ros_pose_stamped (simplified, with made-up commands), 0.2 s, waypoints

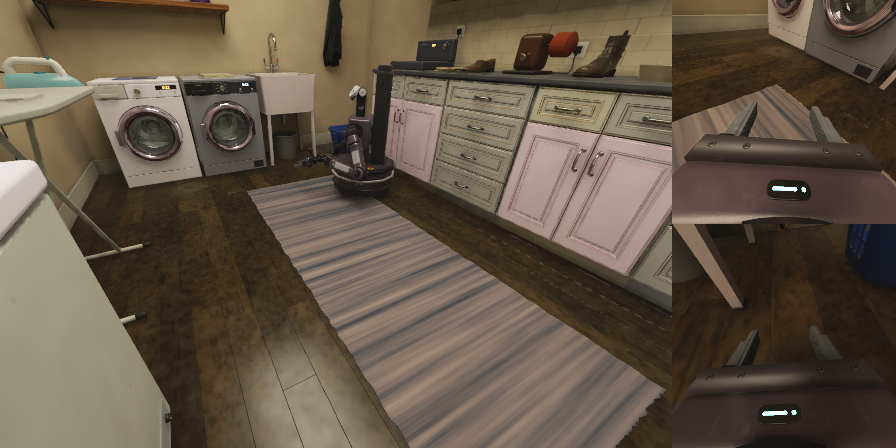R 428 -688 91, 56 -66 -50, -77 -64 0, 72. L 499 231 270, 95 0 -31, 0 -100 0, 76. Base. Camera -252 2290 1002, 18 -84 -51, -98 -21 0
right_pose: {position: {x: 0.4281, y: -0.6881, z: 0.0909}, orientation: {x: 0.785, y: -0.366, z: 0.454, w: 0.210}}
right_gripper: {position: 0.0722}
left_pose: {position: {x: 0.4986, y: 0.2307, z: 0.2700}, orientation: {x: 0.809, y: -0.001, z: 0.587, w: 0.000}}
left_gripper: {position: 0.0758}
base: {forward: 0.0000, left: 0.0000, turn_left: 0.000}

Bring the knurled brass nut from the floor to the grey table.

right_pose: {position: {x: 0.4282, y: -0.6881, z: 0.0906}, orientation: {x: 0.785, y: -0.366, z: 0.454, w: 0.210}}
left_pose: {position: {x: 0.4986, y: 0.2307, z: 0.2693}, orientation: {x: 0.810, y: 0.000, z: 0.587, w: 0.001}}
base: {forward: 0.0011, left: -0.0013, turn_left: 0.000}
